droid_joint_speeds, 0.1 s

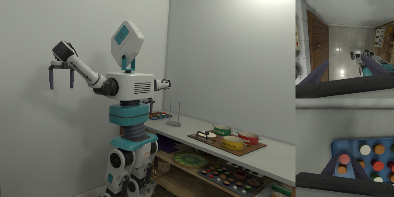R joints 82 83 -100 66 -83 73 1, 372 -656 32, 0 0 -100, -33 -94 0, 53. L joints -1 126 26 111 133 -96 32, 330 340 362, 0 0 -100, 0 -100 0, 128. Torso joints 401. Base. Camera -944 1092 527, 60 -79 -15, -79 -61 6

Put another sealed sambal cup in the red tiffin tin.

[0.00, 0.00, 0.00, 0.00, 0.00, 0.00, 0.00, 0.72, 0.00, 0.00, 0.00, 0.00, 0.00, 0.00, 0.00, 0.00, 0.000, 0.000, 0.000, 0.00]
